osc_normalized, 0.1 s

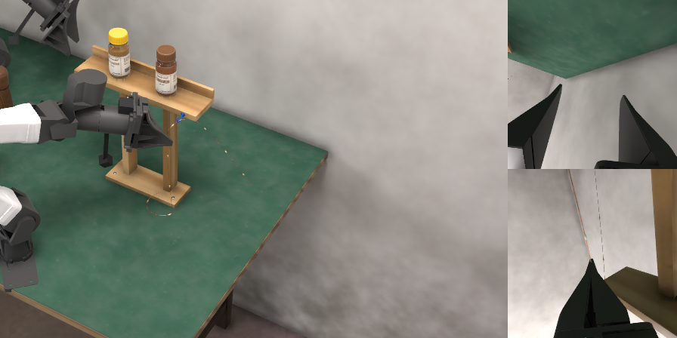R 390 -280 225, 97 -17 -19, 18 98 4, 0. L 265 261 133, 68 -36 -63, 39 91 -10, 75. Camera 89 -1571 1329, 27 70 -66, 95 -30 7

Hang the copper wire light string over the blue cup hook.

[0.000, 0.000, 0.000, 0.000, 0.000, 0.000, 1.00, 0.000, 0.000, 0.000, 0.000, 0.000, 0.000, -1.00]
